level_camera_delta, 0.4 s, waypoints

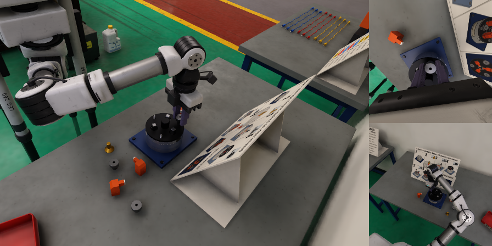R 47 523 539, 0 100 0, 62 0 -78, 26. Base. Camera 1467, 8 71 70, 99 -12 0

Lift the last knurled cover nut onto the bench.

R500497500499396499489 B500500500
